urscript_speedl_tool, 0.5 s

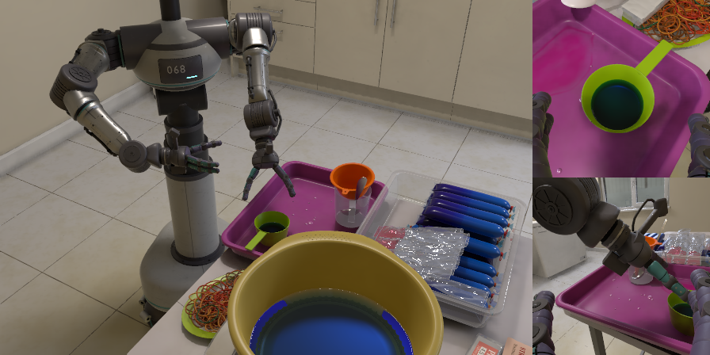R -117 606 985, 100 0 1, 1 0 -100, 83, tips 0 -50 96, 8 49 97, -8 49 97. L -5 659 916, 9 69 -72, -99 0 -12, 83, tips 0 50 96, 8 -49 97, -8 -49 97. Camera 755, -1 56 83, 100 2 0

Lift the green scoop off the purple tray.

speedl(in_tool([0.000, 0.000, 0.000, 0.00, 0.00, 0.00]), a=5) # right
rq_move(0) # right
set_thumb([0.000, 0.000, 0.000]) # right
set_index([0.000, 0.000, 0.000]) # right
set_middle([0.000, 0.000, 0.000]) # right
speedl(in_tool([-0.035, -0.001, 0.105, 0.00, 0.00, 0.00]), a=5) # left
rq_move(0) # left
set_thumb([0.000, 0.000, 0.000]) # left
set_index([0.000, 0.000, 0.000]) # left
set_middle([0.000, 0.000, 0.000]) # left
